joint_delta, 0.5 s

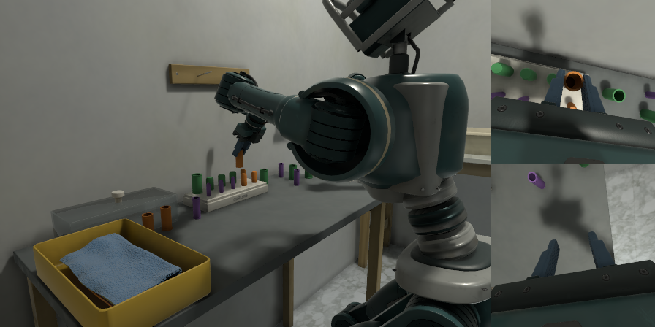R joints -4 91 26 128 -85 95 38, 352 -370 183, 24 0 -97, 1 -100 0, 47. L joints 105 -8 -106 62 -102 70 75, 603 -94 148, 57 0 -82, 1 -100 0, 27. Torso joints 288. Base. Camera -237 741 345, 68 -70 -20, -72 -69 -2

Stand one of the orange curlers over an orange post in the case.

R500499500500500500500500 L482462498443498493485495 B500500500
